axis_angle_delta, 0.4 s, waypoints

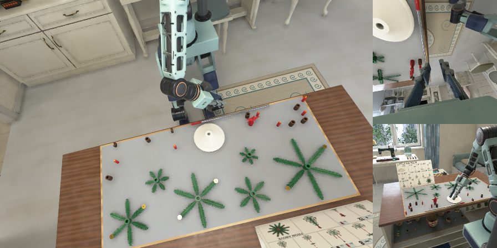R 416 68 130, -15 59 -79, -97 -22 2, 30. Camera 842 -82 849, -44 -1 -90, 23 97 -13

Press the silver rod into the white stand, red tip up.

position: 2.4 4.5 -5.6; rotation: 0.45 0.01 -0.89 15.6
